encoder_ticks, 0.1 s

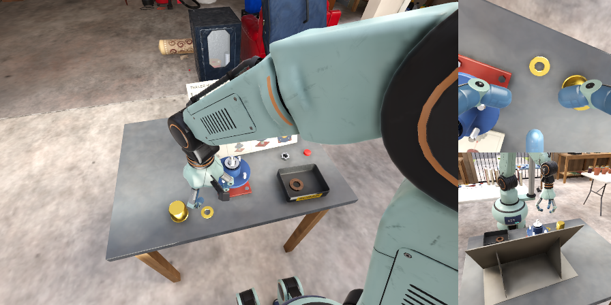R joints -30 6 118 -7 47 -48, 333 189 147, 1 -1 -100, 14 99 0, 49, tips 0 -32 133, 28 16 133, -28 16 134. Torso joints 228. Base. Camera 49 192 650, 62 -14 -77, -23 -97 0
1711,2117,3387,1964,2588,1507,49,0,-32,133,28,16,133,-28,16,134,228,0,0,2048

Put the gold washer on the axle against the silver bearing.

1704,2171,3426,1958,2498,1527,49,0,-32,133,29,16,133,-28,16,133,228,0,0,2048
